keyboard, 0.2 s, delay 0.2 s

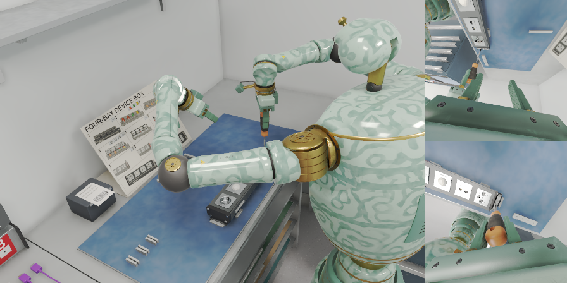R 132 692 1118, -1 100 1, -6 -1 100, 33. L -64 619 1064, 50 73 46, -68 0 73, 55. Base. Camera 904, -4 56 83, 100 8 0

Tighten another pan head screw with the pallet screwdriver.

R> d2 e24 x33
